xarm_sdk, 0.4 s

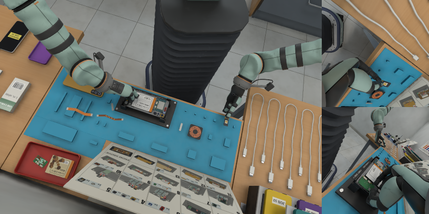R 340 -290 44, -7 10 -99, 38 92 7, 4, tips 15 28 90, 15 52 92, 5 36 62. L 431 65 40, 86 -51 -6, 9 4 99, 0, tips 14 -35 104, 15 -44 105, 5 -38 52. Base. Camera 647 -244 724, -36 10 -93, 7 99 8
right.set_servo_cartesian([340.1, -289.6, 44.1, 176.2, -6.1, 157.9])
right.set_gripper_position(39)
right.move_thumb(14.7, 27.7, 90.1)
right.move_index(14.8, 51.8, 91.8)
right.move_middle(5.5, 36.2, 61.9)
left.set_servo_cartesian([431.0, 64.6, 40.2, 93.2, 4.8, 59.6])
left.set_gripper_position(0)
left.move_thumb(14.0, -34.8, 103.6)
left.move_index(14.8, -44.1, 105.0)
left.move_middle(5.5, -37.9, 52.3)
base.move(0.0, 0.0, 0.0)

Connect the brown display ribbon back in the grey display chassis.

right.set_servo_cartesian([341.0, -290.5, 49.2, 176.2, -6.3, 157.6])
right.set_gripper_position(37)
right.move_thumb(14.6, 28.0, 90.1)
right.move_index(14.6, 51.7, 91.6)
right.move_middle(5.4, 36.3, 62.2)
left.set_servo_cartesian([430.9, 64.6, 40.2, 93.3, 4.8, 59.6])
left.move_thumb(15.5, -42.8, 100.8)
left.move_index(16.0, -34.2, 101.0)
left.move_middle(5.5, -37.9, 52.2)
